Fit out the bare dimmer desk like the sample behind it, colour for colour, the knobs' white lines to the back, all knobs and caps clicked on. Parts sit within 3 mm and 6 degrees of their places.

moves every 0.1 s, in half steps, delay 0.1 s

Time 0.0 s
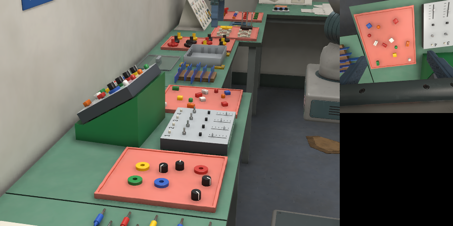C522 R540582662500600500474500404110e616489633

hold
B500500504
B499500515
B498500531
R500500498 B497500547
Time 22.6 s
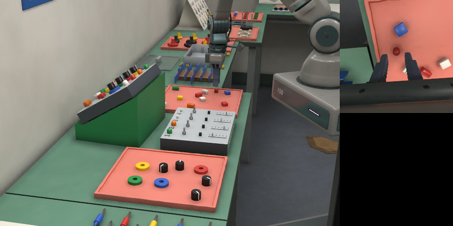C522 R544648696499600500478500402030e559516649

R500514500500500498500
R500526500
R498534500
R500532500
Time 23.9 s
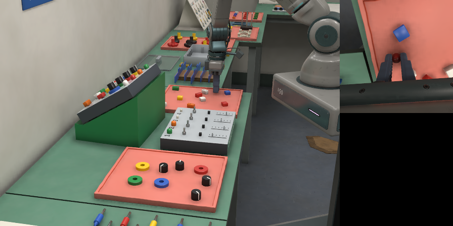C522 R544654695500600500478500402015e557519651

R467454428
R453464400
R446478385
R444488381
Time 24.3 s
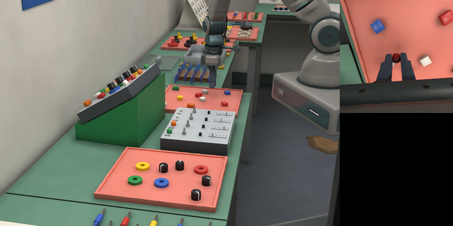C522 R537646680500600500478500402015e557513635

R444490381
R444490381
R444492381500500502500
R444492381e503504409
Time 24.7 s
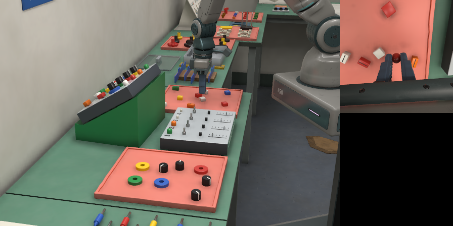C522 R526644656500600500478500402015e557512617

R444492381
R444492381
R444492383
R447494387
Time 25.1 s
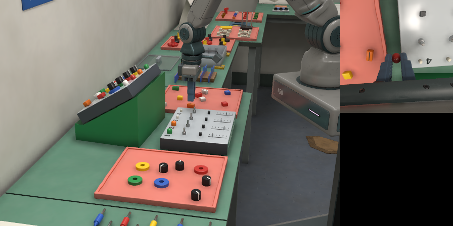C522 R514642632500600500478500402015e558514599

R452500396
R465508426
R479514457
R491510483
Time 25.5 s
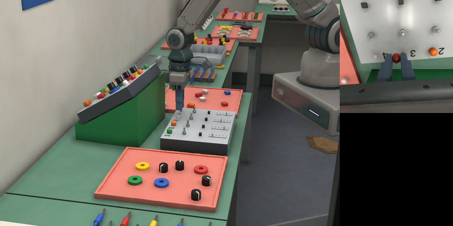C522 R506643614500600500478500402015e558518590

R495504495
hold
hold
hold
R500506500
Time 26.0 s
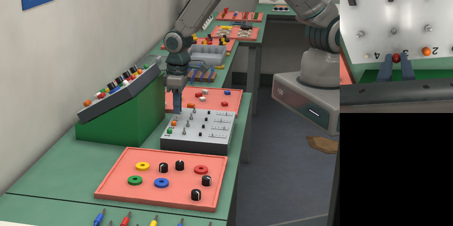C522 R505644612500600500478500402015e557518589

R498512502
R498514502
R500514500
R502514498
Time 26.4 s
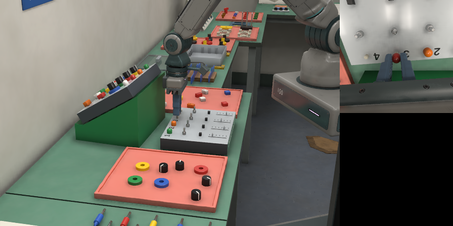C522 R504646613500600500478500402015e556519590

R502516498
R500520500
R500524500
R500522500
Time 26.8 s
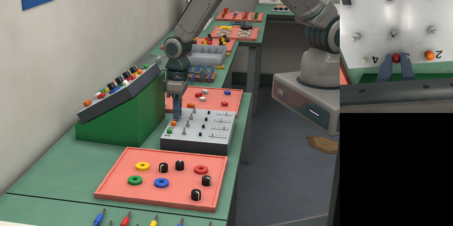C522 R505649612500600500478500402015e554521590

R500520500
R500508500
R500496500
R500494500e505500491
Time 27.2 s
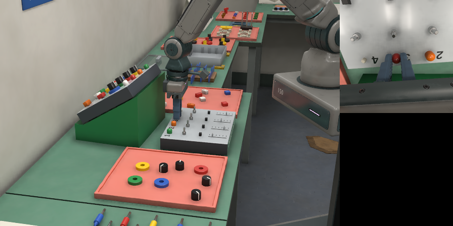C522 R505649612500600500479500402015e554521590

Re503500491
hold
hold
hold
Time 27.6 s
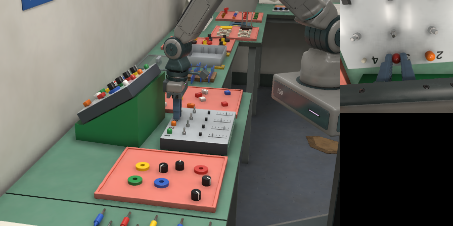C522 R505649612500600500479500402015e555521589

R500494500500500500511
hold
hold
hold
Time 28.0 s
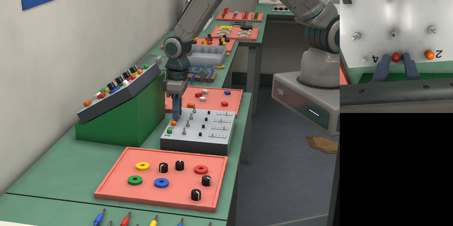C522 R504648612500600500479500402026e555521589

R500494502
R503478504
R513464518500498500500
R532454542500494502500
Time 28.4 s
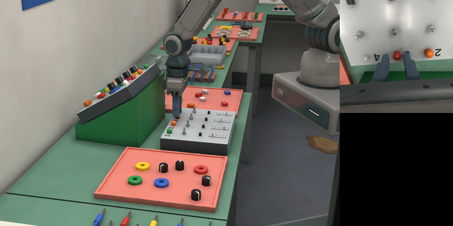C522 R505644613500600500479500402026e557518590

R551458569501482504504
R566470589501464508500
R560484602501452510505
R541490609499448510500
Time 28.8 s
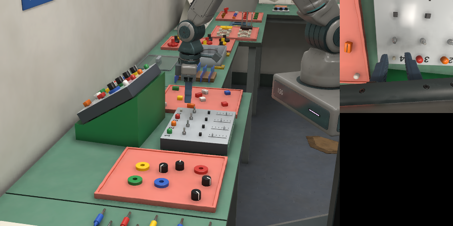C522 R517638630495600500500500400032e564507604

R504490607498448510500
R462490597498446510500
R424494584498446510500e473522577
R399502568496448511500e457540565
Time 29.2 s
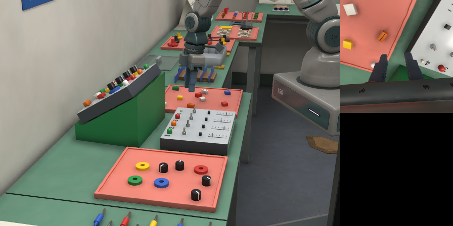C522 R514636648489599496532500405032e564505621

R400520551495460509500e450552556
R421542538497476505500
R451554523500490502500
R475550512
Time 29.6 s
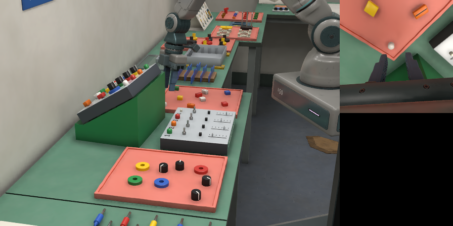C522 R495643659486599490554499416032e552518634

R492534503
hold
hold
hold
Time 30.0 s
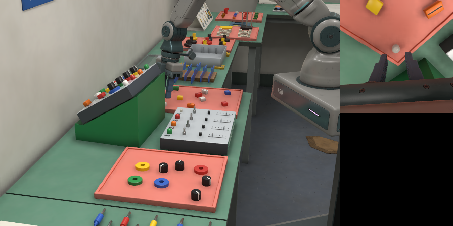C522 R494647659486599491554500416032e550521635

R502500500
R500502500
R500512500
R500524502
R500532502
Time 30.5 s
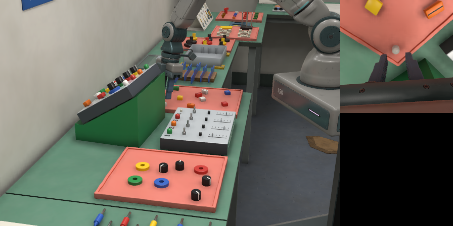C522 R494649659485599491554500416032e549522636

R500532500
R500522498
R500512500500500500468
R500504500
